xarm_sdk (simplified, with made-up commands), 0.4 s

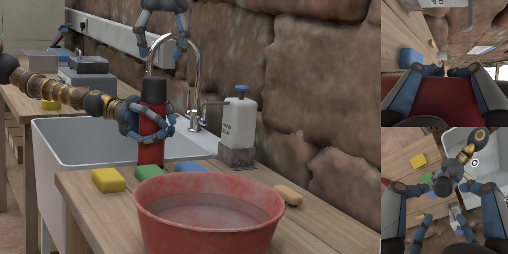R 694 -197 1199, -2 -1 -100, 93 38 -2, 105, tips 0 -62 179, 63 0 179, 0 62 179, -62 0 179. L 707 -249 994, 48 -88 -5, 64 31 70, 22, tips 0 21 173, 18 6 169, -5 -21 171, -17 -6 169. Camera 117 -1608 1387, 42 87 -25, 91 -42 7
right.set_servo_cartesian([694.2, -197.4, 1198.9, -178.6, -0.1, 112.1])
right.set_gripper_position(458)
right.move_thumb(0.0, -62.4, 178.8)
right.move_index(62.7, -0.2, 179.2)
right.move_middle(-0.2, 62.4, 178.8)
right.move_ring(-61.7, 0.2, 178.7)
left.set_servo_cartesian([706.8, -248.6, 994.1, 94.3, 45.1, 31.8])
left.set_gripper_position(97)
left.move_thumb(0.0, 21.4, 172.7)
left.move_index(17.9, 6.2, 169.3)
left.move_middle(-4.5, -20.5, 170.9)
left.move_ring(-17.1, -6.0, 169.0)

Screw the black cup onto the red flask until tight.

right.set_servo_cartesian([693.8, -197.3, 1199.2, -178.6, -0.1, 112.1])
right.set_gripper_position(457)
right.move_thumb(0.0, -62.1, 178.8)
right.move_index(62.7, -0.1, 179.2)
right.move_middle(-0.4, 62.4, 178.8)
right.move_ring(-61.4, 0.7, 179.1)
left.set_servo_cartesian([706.0, -248.4, 993.4, 94.7, 45.2, 32.2])
left.set_gripper_position(417)
left.move_thumb(0.0, 58.2, 178.8)
left.move_index(61.1, -0.8, 178.6)
left.move_middle(-0.5, -58.9, 178.8)
left.move_ring(-60.2, 0.4, 178.6)
